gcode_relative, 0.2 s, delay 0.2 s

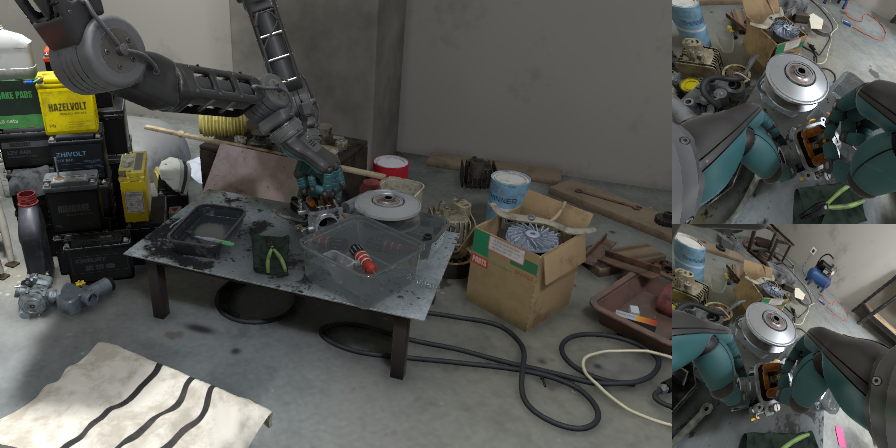R 484 14 98, 0 -1 -100, 94 -35 1, 0, tips 18 37 107, 19 56 108, 6 44 74, -10 40 66. L 477 64 58, -28 -70 -66, -89 -8 46, 17, tips 15 -24 125, 15 -69 125, 7 -43 68, -10 -41 61. Base. Camera 459 -1126 639, 4 89 -46, 100 -4 2

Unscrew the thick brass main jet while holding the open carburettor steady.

T1 M100 (thumb) -0.2 2.2 -1.8
T1 M100 (index) 0.7 -1.8 -2.5
T1 M100 (middle) 0.1 -0.1 -2.2
T1 M100 (ring) 0.0 -0.1 -1.3
T2 G91 G1 X0.0 Y0.0 Z0.0 A0.0 B0.0 C0.0 S2.1
